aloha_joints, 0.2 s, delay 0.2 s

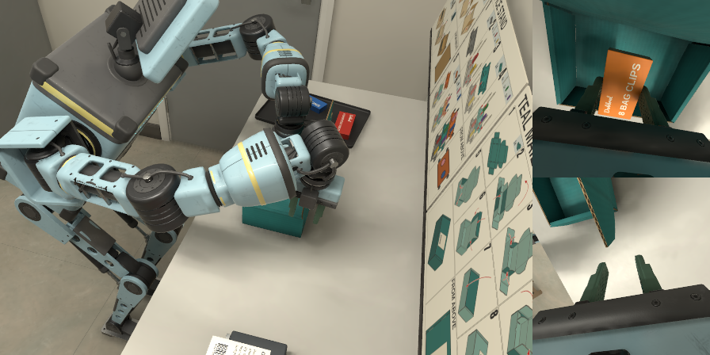R joints 139 23 -85 52 103 -108 -55, 637 -206 183, -9 11 -99, 100 -2 -9, 42. L joints 144 9 -101 78 111 -87 64, 547 9 104, -1 1 -100, -4 -100 -1, 53. Torso joints 296. Base. Camera 702 -868 893, -17 71 -68, 96 26 4
[2.514, 0.162, -1.770, 1.355, 1.943, -1.524, 1.111, 0.48, 2.428, 0.397, -1.477, 0.911, 1.796, -1.891, -0.965, 0.38, 0.296, 0.000, 0.000, 0.000]

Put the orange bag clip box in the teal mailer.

[2.494, 0.011, -1.763, 1.199, 1.951, -1.532, 1.127, 0.39, 2.428, 0.396, -1.477, 0.911, 1.796, -1.891, -0.964, 0.38, 0.296, 0.000, 0.000, 0.000]
